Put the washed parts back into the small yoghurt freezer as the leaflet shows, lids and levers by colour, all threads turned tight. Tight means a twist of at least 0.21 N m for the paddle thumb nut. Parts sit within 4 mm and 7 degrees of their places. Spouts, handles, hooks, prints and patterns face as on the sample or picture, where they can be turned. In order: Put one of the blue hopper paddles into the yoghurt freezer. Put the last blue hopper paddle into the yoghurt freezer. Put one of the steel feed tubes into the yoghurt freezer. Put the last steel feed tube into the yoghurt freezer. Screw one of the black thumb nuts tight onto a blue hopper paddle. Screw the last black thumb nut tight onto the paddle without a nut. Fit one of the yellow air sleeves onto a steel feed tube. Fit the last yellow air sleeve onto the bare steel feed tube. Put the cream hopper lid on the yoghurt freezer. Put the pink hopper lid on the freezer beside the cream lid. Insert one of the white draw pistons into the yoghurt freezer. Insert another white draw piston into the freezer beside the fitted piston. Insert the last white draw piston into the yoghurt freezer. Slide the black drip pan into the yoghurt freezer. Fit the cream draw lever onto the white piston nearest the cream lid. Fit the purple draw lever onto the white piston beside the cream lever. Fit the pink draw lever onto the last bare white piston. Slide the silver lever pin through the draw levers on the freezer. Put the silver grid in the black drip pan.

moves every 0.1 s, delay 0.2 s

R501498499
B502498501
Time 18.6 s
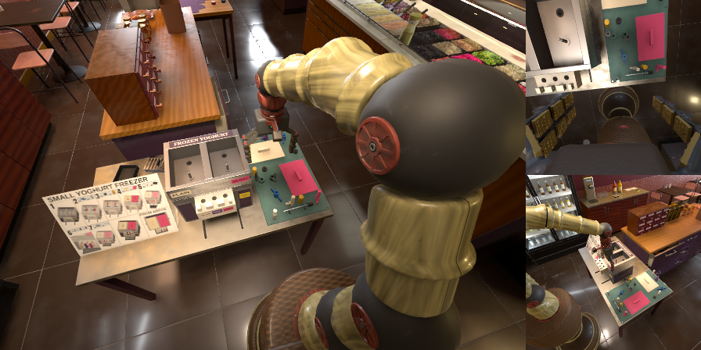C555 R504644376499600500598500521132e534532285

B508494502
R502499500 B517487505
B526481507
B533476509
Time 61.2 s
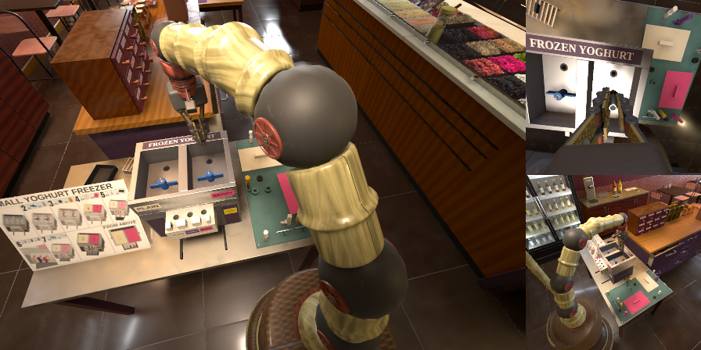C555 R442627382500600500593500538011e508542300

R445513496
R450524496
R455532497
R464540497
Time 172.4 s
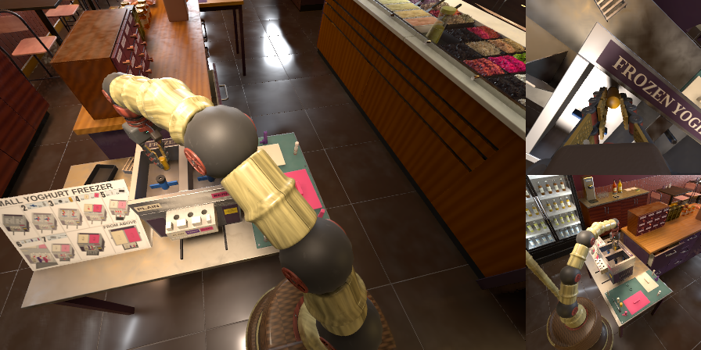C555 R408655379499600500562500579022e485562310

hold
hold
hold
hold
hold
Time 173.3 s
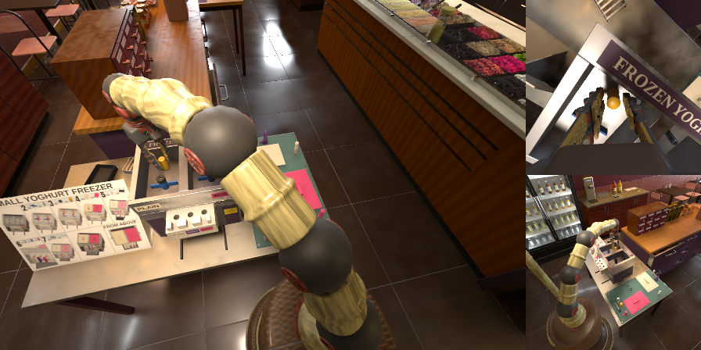C555 R408655379500600500562500579035e485562310

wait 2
R501484499500500500506
R504470499500499500500
R517460496500493500500
R534462492500488500500
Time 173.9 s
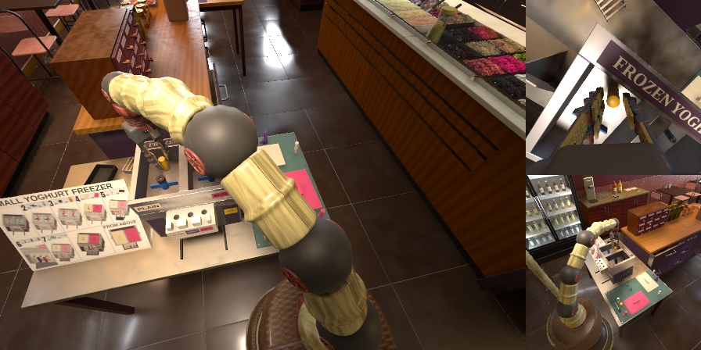C555 R408650379500600500561500579035e486560309

R548468490500485501500
R556474490500484500500
R559483490500485499500
R559488490500487499500
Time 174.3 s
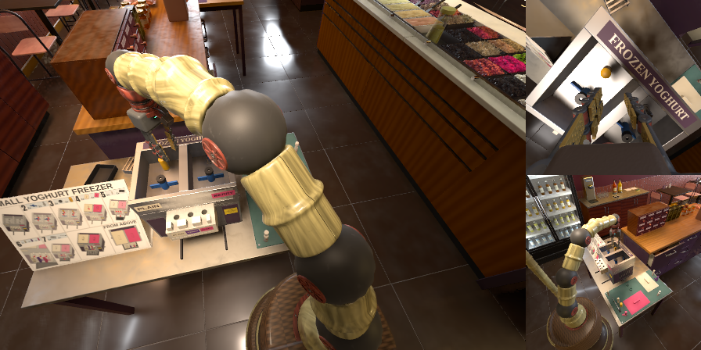C555 R425637376499600500545500589041e499548302

R560493490499490499500
R561495490499491499500
R562499491500493500500
R562502491500493500500
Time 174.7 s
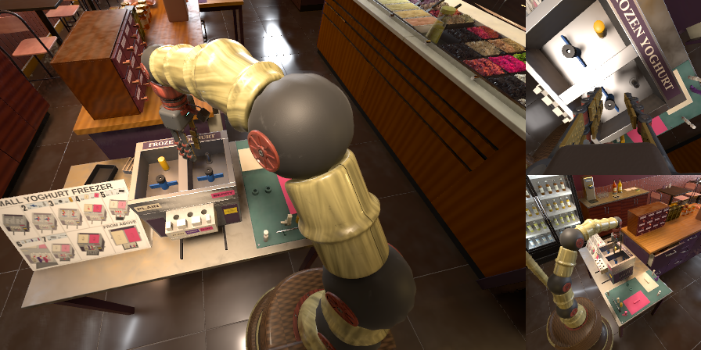C555 R448634373499600500531500595041e514539294

R562506491500494499500
R560508491500495499500
R559513490500496499500
R556518489500496499500
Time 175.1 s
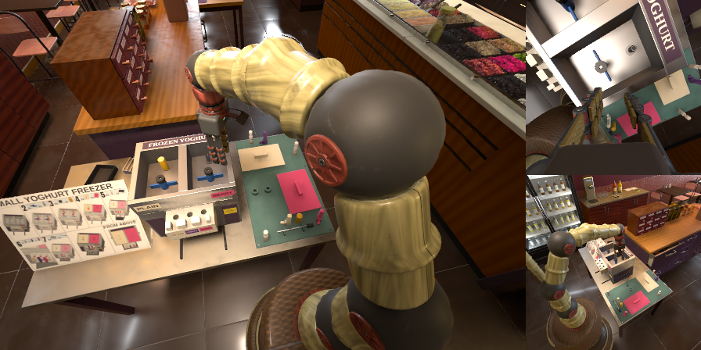C555 R472637370498600501523500597041e526534285

R552528486499496499500
R547535485500497499500
R544540485500498499500
R542540485
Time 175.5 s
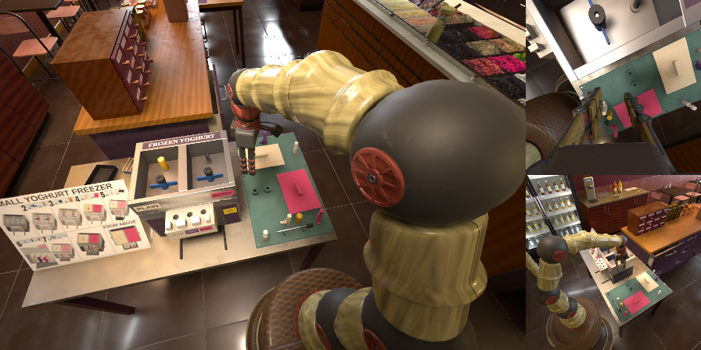C554 R492648365498600500518500598041e533533279

R541541485500499499500
R541541485500499499500
R541541486
R541541486500499500500
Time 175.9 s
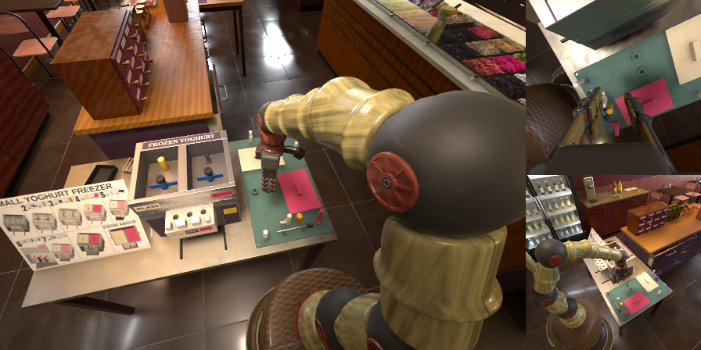C554 R509665360499600500516500599041e536535279

R541542486
R541542486
R539542486501499499500
R535541488
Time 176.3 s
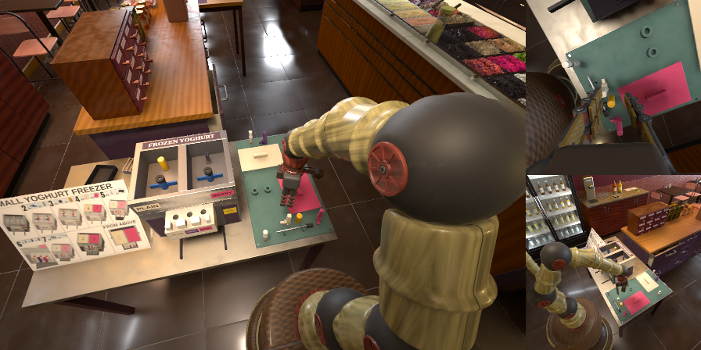C554 R525683355498600500515500599041e538538284

R525535491
R514527495
R505515498
hold
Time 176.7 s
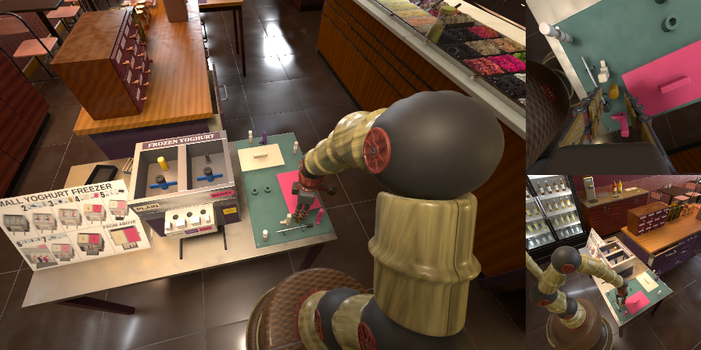C554 R535698351499600501514500599041e540543291

hold
hold
R500499499
hold
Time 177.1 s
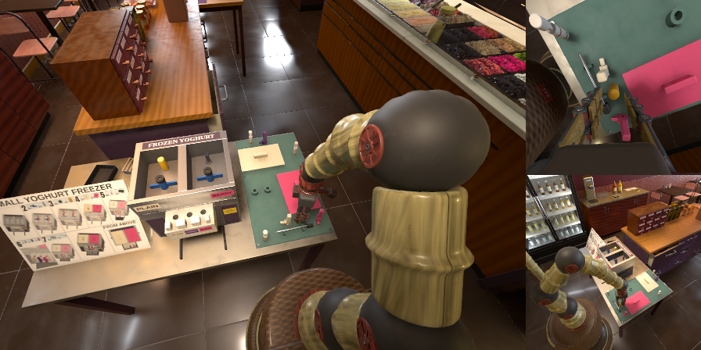C554 R535699351499600501514499599041e540543292

hold
R500499500
hold
hold
R500499499
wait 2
R501508499
R502517499
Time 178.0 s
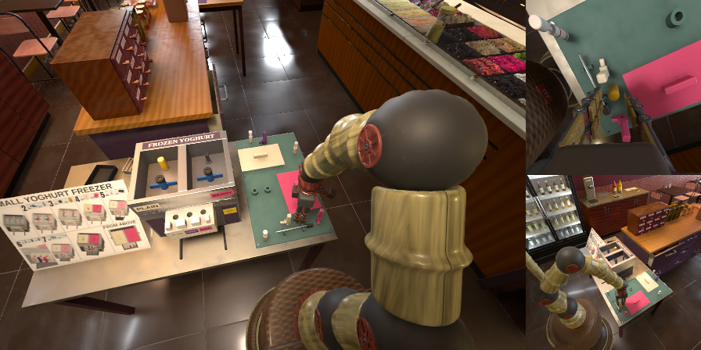C554 R535699351499600501514499599041e540543293

R502523499499500500500
R501519501
R500512499
hold
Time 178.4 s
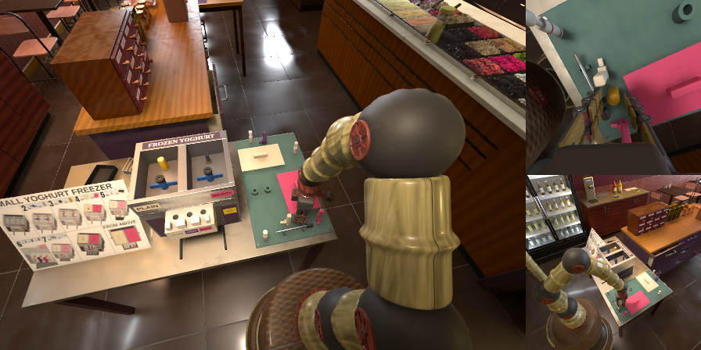C555 R535707351499600500514500599041e540548300

hold
R501498499
hold
hold
